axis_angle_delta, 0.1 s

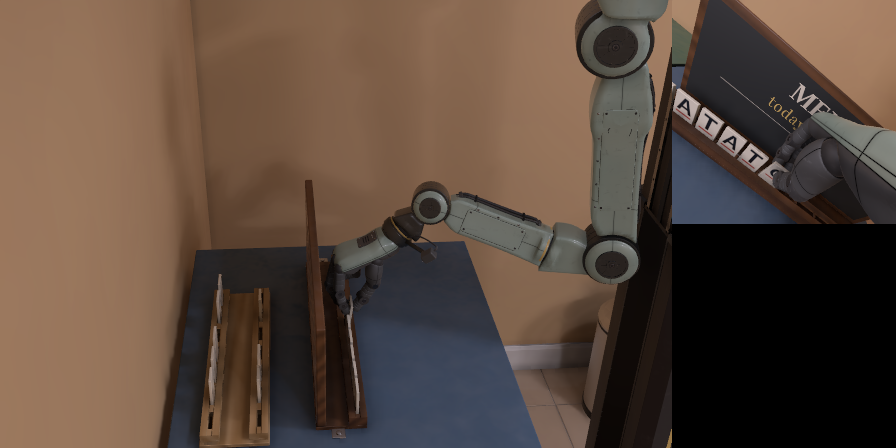R 500 -55 78, 14 -1 -99, 99 4 14, 1, tips 19 44 148, 31 65 150, 8 64 150, -13 51 68. Camera 616 1314 1060, -6 -86 -50, -100 6 0

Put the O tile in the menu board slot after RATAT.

position: 0.4 0.0 -0.8; gripper: 0.0; thumb: 0.0 0.8 -0.2; index: -0.1 -0.5 -0.2; middle: -0.1 -0.5 -0.3; ring: 0.0 0.0 0.0
